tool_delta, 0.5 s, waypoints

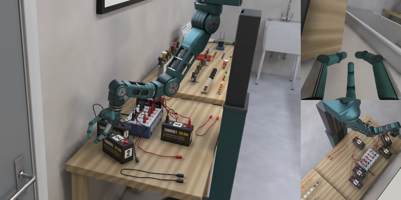R -190 755 1311, -52 74 -42, -45 -66 -60, 26, tips 0 -21 152, 19 11 153, -19 11 153. Base. Camera 888, 3 39 92, 100 -6 0

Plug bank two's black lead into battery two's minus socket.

R552495501501529439500t500500500i501500500m500500500 B500500500
